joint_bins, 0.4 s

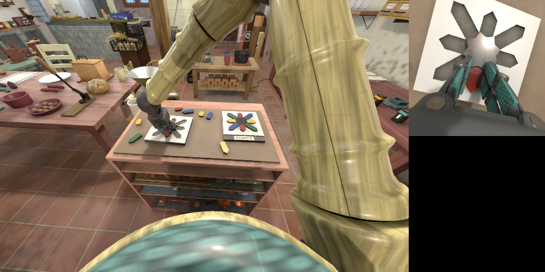R joints 136 -1 42 108 109 46 103, 696 103 61, 34 -10 -93, -28 -96 1, 28. Torso joints 542. Head -9 45. Camera 130 -12 553, 70 -11 -71, -15 -99 0

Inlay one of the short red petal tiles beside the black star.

128 128 128 128 128 128 128 98 128 128 128
